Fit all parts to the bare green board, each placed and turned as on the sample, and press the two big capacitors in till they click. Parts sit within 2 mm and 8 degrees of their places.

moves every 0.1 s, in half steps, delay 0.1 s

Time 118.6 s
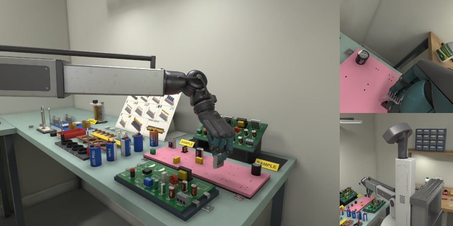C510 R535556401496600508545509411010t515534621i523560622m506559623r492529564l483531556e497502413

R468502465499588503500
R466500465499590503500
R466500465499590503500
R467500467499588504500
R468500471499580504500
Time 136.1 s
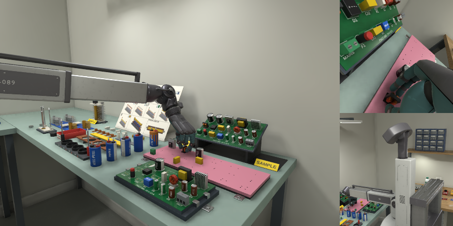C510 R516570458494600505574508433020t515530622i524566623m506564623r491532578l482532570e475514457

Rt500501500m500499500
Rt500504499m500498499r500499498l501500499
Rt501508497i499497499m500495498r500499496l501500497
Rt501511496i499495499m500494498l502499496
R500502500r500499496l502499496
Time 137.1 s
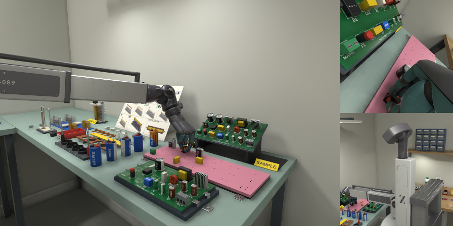C510 R516570458494600505574508433013t515533621i523562623m506561622r491529571l484530561e475514457

R500500500r500499496
R500486500t500510497r500499496l500501499
R499470498500504500500
R486460484500518500500r500500496l500501499
R471460466500534500500
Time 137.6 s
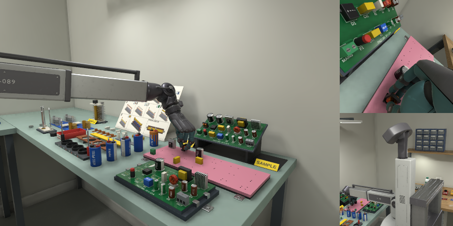C510 R515566457494600505572508431013t515533621i523561623m506561623r492528567l483531558e475509457

R456474450501548502500
R446490439501560502500
R443498436500566500500
R442500434498568501500
R442502434499566503500
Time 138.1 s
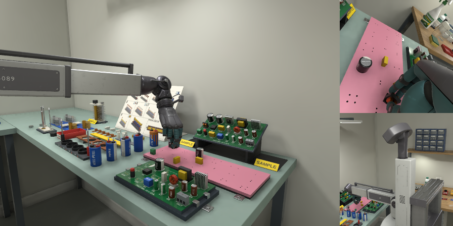C510 R501561442498600509528509405013t515533621i523561623m506561623r492528566l483531557e470506449

R441502436499566503500
R440500434499568503500
R442500434499566503500
R443500436499566503500
R443500437501566502500
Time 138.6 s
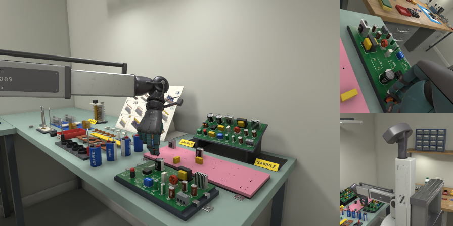C510 R483561423504600508461509408013t515533621i523561623m506561623r492528566l483531557e467506435

R453500445501556502500
R464500458499542503500
R481500477498524501500
R495500493
hold
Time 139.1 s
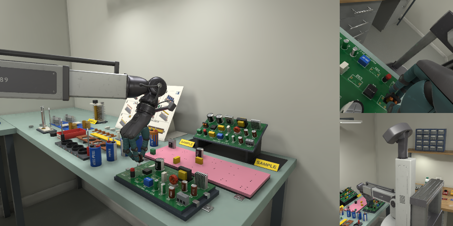C510 R475561413506600506434509426013t515533621i523561623m506561623r492528566l483531557e465506424

R501502502501500502500
hold
R502504499
R503518501497498503500
R501530504493496505500
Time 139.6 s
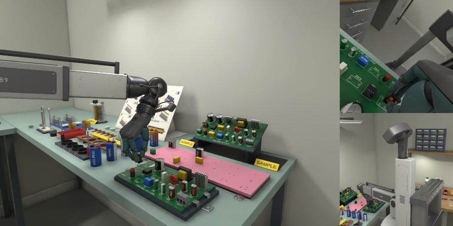C510 R475562413505600506434508426013t515533621i523561623m506561623r492528566l483531557e466508424

R501528504
R502518499498498501500
R502510499
hold
R500500500
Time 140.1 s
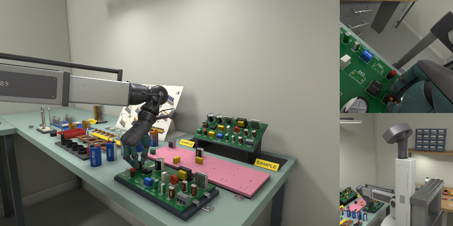C510 R475567414503600503435505424013t515533621i523561623m506561623r492528566l483531557e467512426

hold
Rt502507498m500495498
R503502501t501502500i500499500m500498500r500500499
R503504501t499500500i500501500m500501500r500499500
R500504500t499500500r499500500
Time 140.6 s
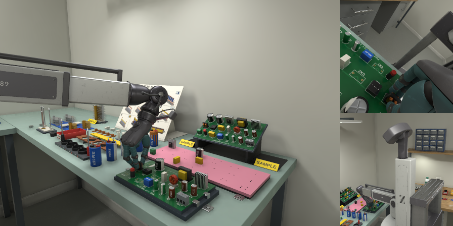C510 R475567414503600503435505424014t515532622i524562623m506561623r492528566l483531557e467513426

Rt500500499i500501500m500501499r500500499
Rt500499499i500501500m500501499r500500499
Rt500497499i500503500m500503500
Rt500495500i500505500m500505500r500501503l500500503
Rr500500503l499500505
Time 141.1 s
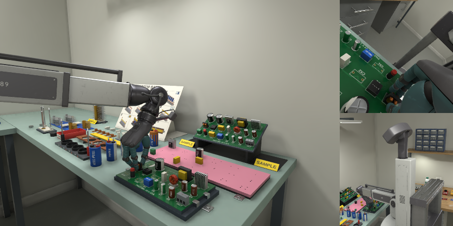C510 R475568414503600503435505424019t514530621i524564623m506564622r492528566l483531557e466513426

R503496501t501499501i500502500m500502500r500502506l500499507
R504474501502498499500r500502506l499501508
R508454504501490497500r500501504l500501505
R524460513500468500500r500501503
R542478523497444503500r500501503l500501502
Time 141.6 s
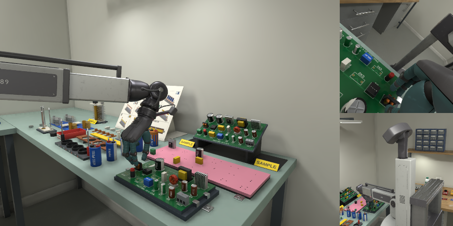C510 R476561414504600504440506420025t515528622i524567623m506567622r492530575l482531566e466506428

R551492529494432502500l500501502
R551498530496428501500l500501504
R551502530498426501500
R553502530497426499500r500500501
R553500530497426499500
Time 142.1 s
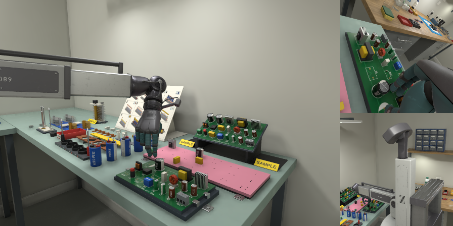C510 R490560422499600502502502400024t515528622i524567623m506567622r492531578l482532570e465506437

R551500530499426498500
R551502529499426496500
R550502527499430496500
R540506524499444498500
R530510517499458498500
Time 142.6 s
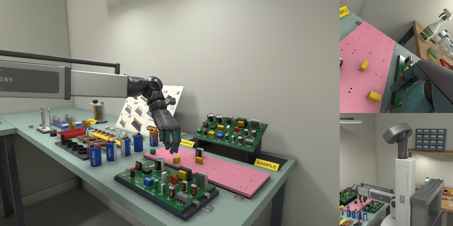C510 R504560430498600499564500423024t515528622i524567623m506567622r492531578l482532570e463507437

R516510509501476497500
hold
hold
hold
R502520499
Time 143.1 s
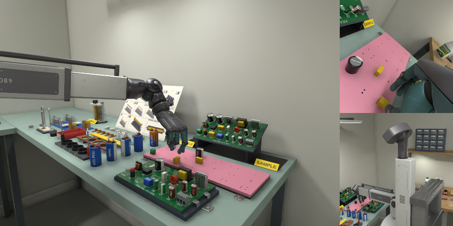C510 R506561431499600499574500433024t515528622i524567623m506567622r492531578l482532570e462508435

R502538499
R502540499
R500532500
R500516500
hold
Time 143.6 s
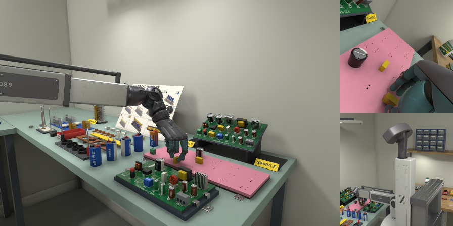C510 R506569431500600500574500433024t515528622i524567623m506567622r492531578l482532570e462515435

hold
Rt500503500i500497500m500498500
Rt500505500i500495500m500496500
Rt500505500i500495500
Rt500504500i500495499m500496500
Rt500504500i500496499m500496500
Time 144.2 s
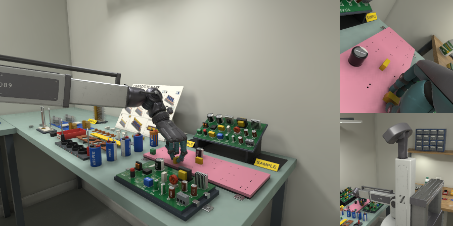C510 R506569431500600500574500433015t515533622i524562623m506564622r492531578l482532570e462515435

Rm500496500
Rt500501499i500502500m501500500
Rt501506498i499500500m500499499r500500497l500500499
Rt501510496i499497500m500497498r500499496l501499496
Ri499495499m499495498r500499496
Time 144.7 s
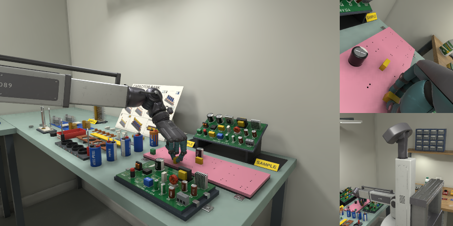C510 R506569431500600500574500433010t516536621i523561622m506561622r492531577l482532569e462515435

R502502499t500508497i500494499r500499496l502499496
R503504501r500499496l502500496
R501504502r500499496l501500496
Rr500499496l501499496
Rt501509497i499496499r500499496l500499496
